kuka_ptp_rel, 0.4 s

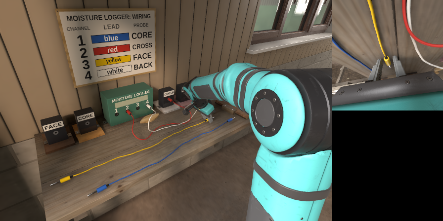R joints 7 6 109 -33 55 81, 722 -181 15, 17 -47 -86, 94 33 0, 30. Camera -3 241 540, 83 -23 -51, -25 -97 2

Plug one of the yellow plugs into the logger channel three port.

PTP_REL {A1 0.02, A2 0.07, A3 -0.10, A4 0.04, A5 0.10, A6 -0.05}
GRIP(0.3)
